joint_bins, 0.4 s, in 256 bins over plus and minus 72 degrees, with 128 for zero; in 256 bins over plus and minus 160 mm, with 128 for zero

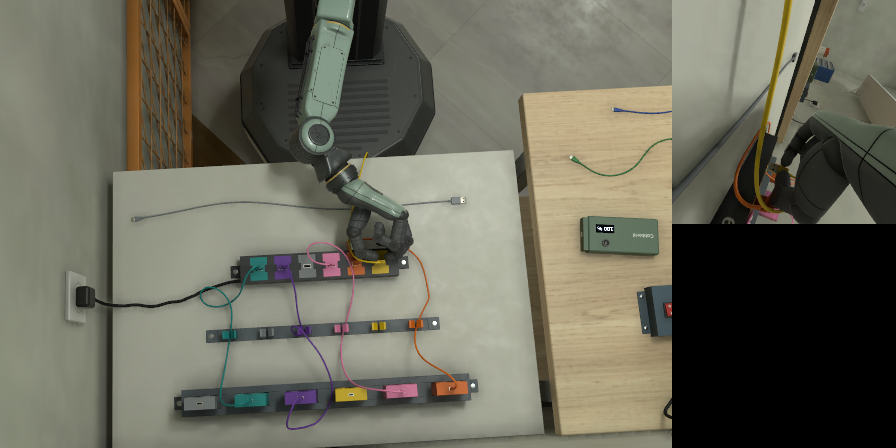R joints 13 -6 102 68 -53 -147, 622 47 903, 94 -2 -33, 4 100 6, 2, tips 22 40 130, 25 68 132, 8 54 77, -14 52 68. Torso joints 687. Base. Camera 818 -55 2269, -20 1 -98, 5 100 0

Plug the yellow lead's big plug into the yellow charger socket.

128 128 127 129 129 128 0 128 128 128 128 128 128 128 128 128 128 128 128 128 128 128 128
